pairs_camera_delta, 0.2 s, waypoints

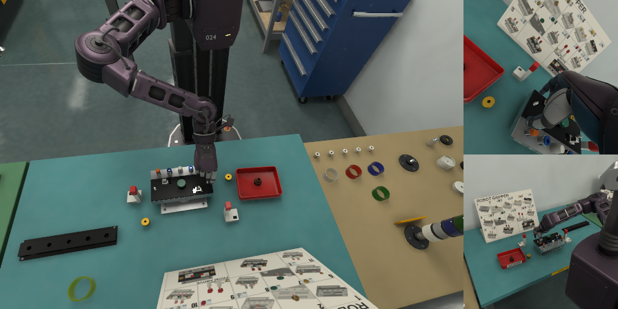R -67 55 708, -11 51 85, 16 85 -50, 32, tips 12 8 105, 12 69 105, 5 36 63, -8 34 56, -18 32 50. Base. Camera 749, 10 -51 -85

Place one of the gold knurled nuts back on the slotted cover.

position x=+42 y=+0 z=+33 rotation rx=-0.2 ry=+1.3 rz=+2.1 grip=-5 thumb thumb_x=+0 thumb_y=+1 thumb_z=+0 index index_x=+0 index_y=-3 index_z=+0 middle middle_x=+0 middle_y=+0 middle_z=-1 ring ring_x=-1 ring_y=+0 ring_z=+0 little little_x=+0 little_y=+1 little_z=+0 | base forward=+0 left=+0 turn_left=+0.0
